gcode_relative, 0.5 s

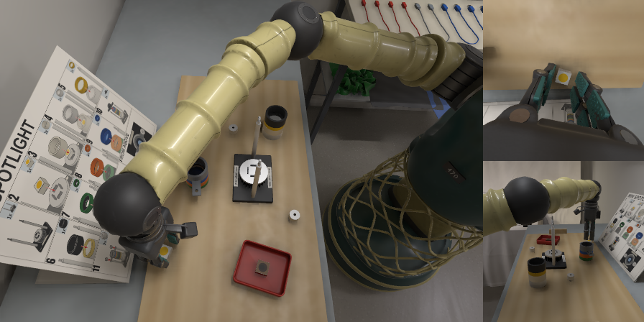R 960 -105 56, 0 1 -100, 67 74 1, 38. Camera 895 86 655, -25 -46 -85, -91 41 5

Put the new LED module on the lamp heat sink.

G91 G1 X0.0 Y-0.6 Z-15.8
